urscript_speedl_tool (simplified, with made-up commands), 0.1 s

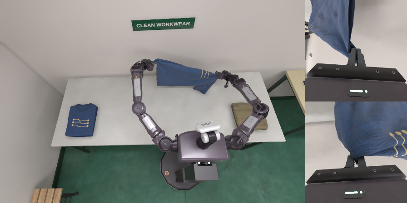R 561 1280 916, -40 54 74, -92 -24 -32, 8. L -29 1099 911, 62 48 62, -71 0 71, 4. Base. Camera 1554, -4 90 44, 100 4 0

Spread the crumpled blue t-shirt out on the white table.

right: speedl(in_tool([0.102, 0.004, -0.010, -0.03, 0.23, -0.19]), a=5)
right: rq_move(243)
left: speedl(in_tool([0.079, -0.048, -0.014, 0.00, 0.15, 0.01]), a=5)
left: rq_move(253)
set_base([0.000, 0.000, 0.00])
